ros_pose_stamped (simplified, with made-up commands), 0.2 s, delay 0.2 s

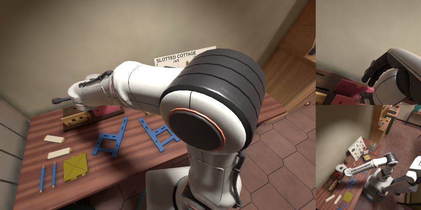R 545 407 183, 26 12 -96, 96 5 27, 22, tips 21 45 176, 34 88 178, 9 88 178, -14 57 94, -31 55 84. Base. Camera 16 150 726, 63 -7 -78, -10 -99 0
pose: {position: {x: 0.5452, y: 0.4074, z: 0.1827}, orientation: {x: 0.676, y: 0.723, z: 0.135, w: 0.056}}
gripper: {position: 0.0218}
thumb: {thumb_x: 0.0212, thumb_y: 0.0451, thumb_z: 0.1764}
index: {index_x: 0.0336, index_y: 0.0880, index_z: 0.1779}
middle: {middle_x: 0.0094, middle_y: 0.0884, middle_z: 0.1775}
ring: {ring_x: -0.0141, ring_y: 0.0568, ring_z: 0.0938}
little: {little_x: -0.0306, little_y: 0.0552, little_z: 0.0843}
base: {forward: 0.0000, left: 0.0000, turn_left: 0.000}

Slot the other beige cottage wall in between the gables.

pose: {position: {x: 0.5209, y: 0.5028, z: 0.1582}, orientation: {x: 0.623, y: 0.779, z: 0.051, w: 0.051}}
gripper: {position: 0.0219}
thumb: {thumb_x: 0.0209, thumb_y: 0.0449, thumb_z: 0.1764}
little: {little_x: -0.0303, little_y: 0.0553, little_z: 0.0844}
